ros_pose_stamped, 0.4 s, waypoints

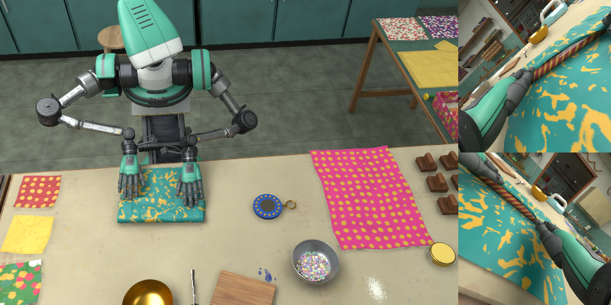R 507 -103 840, 31 -1 -95, 95 0 31, 30, tips 55 104 74, 27 144 97, 4 153 102, -18 145 98, -40 122 85. L 567 113 840, 31 0 -95, -95 0 -31, 30, tips 55 -104 74, 27 -144 96, 4 -154 100, -18 -145 97, -40 -123 85. Base. Camera 1607 158 2270, -66 8 -75, 10 99 1
right_pose: {position: {x: 0.5069, y: -0.1025, z: 0.8398}, orientation: {x: 0.698, y: 0.699, z: 0.109, w: 0.115}}
right_gripper: {position: 0.0296}
right_thumb: {thumb_x: 0.0553, thumb_y: 0.1037, thumb_z: 0.0743}
right_index: {index_x: 0.0269, index_y: 0.1435, index_z: 0.0965}
right_middle: {middle_x: 0.0042, middle_y: 0.1531, middle_z: 0.1020}
right_ring: {ring_x: -0.0179, ring_y: 0.1447, ring_z: 0.0976}
right_little: {little_x: -0.0401, little_y: 0.1225, little_z: 0.0853}
left_pose: {position: {x: 0.5674, y: 0.1128, z: 0.8399}, orientation: {x: -0.698, y: 0.698, z: -0.113, w: 0.112}}
left_gripper: {position: 0.0303}
left_thumb: {thumb_x: 0.0552, thumb_y: -0.1037, thumb_z: 0.0739}
left_index: {index_x: 0.0266, index_y: -0.1436, index_z: 0.0964}
left_middle: {middle_x: 0.0042, middle_y: -0.1544, middle_z: 0.1003}
left_ring: {ring_x: -0.0177, ring_y: -0.1451, ring_z: 0.0971}
left_little: {little_x: -0.0400, little_y: -0.1227, little_z: 0.0850}
base: {forward: 0.0000, left: 0.0000, turn_left: 0.000}

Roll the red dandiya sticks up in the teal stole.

right_pose: {position: {x: 0.5071, y: -0.1025, z: 0.8391}, orientation: {x: 0.699, y: 0.699, z: 0.106, w: 0.109}}
right_gripper: {position: 0.0280}
right_thumb: {thumb_x: 0.0550, thumb_y: 0.1038, thumb_z: 0.0744}
right_index: {index_x: 0.0269, index_y: 0.1434, index_z: 0.0967}
right_middle: {middle_x: 0.0033, middle_y: 0.1509, middle_z: 0.1044}
right_ring: {ring_x: -0.0174, ring_y: 0.1452, ring_z: 0.0977}
right_little: {little_x: -0.0399, little_y: 0.1227, little_z: 0.0849}
left_pose: {position: {x: 0.5556, y: 0.1132, z: 0.8378}, orientation: {x: -0.698, y: 0.699, z: -0.109, w: 0.108}}
left_gripper: {position: 0.0286}
left_index: {index_x: 0.0266, index_y: -0.1427, index_z: 0.0973}
left_middle: {middle_x: 0.0042, middle_y: -0.1514, middle_z: 0.1043}
left_ring: {ring_x: -0.0179, ring_y: -0.1444, ring_z: 0.0979}
left_little: {little_x: -0.0398, little_y: -0.1228, little_z: 0.0852}
base: {forward: 0.0008, left: -0.0001, turn_left: 0.000}
